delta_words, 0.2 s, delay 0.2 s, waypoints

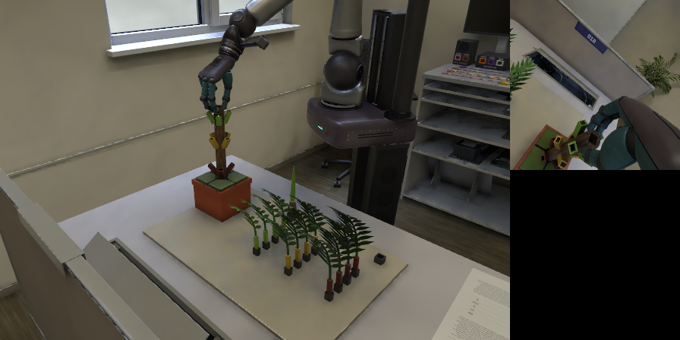R -103 334 1061, -1 100 0, -68 -1 -73, 23, tips 15 27 125, 24 65 125, 6 65 125, -10 43 56, -22 42 51. Base. Camera 673, 0 45 89, 100 1 0

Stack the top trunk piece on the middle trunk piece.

R right 0 tipaway 0 open 16t500490500i500511500m500511500r500498503l501498501 B499500500
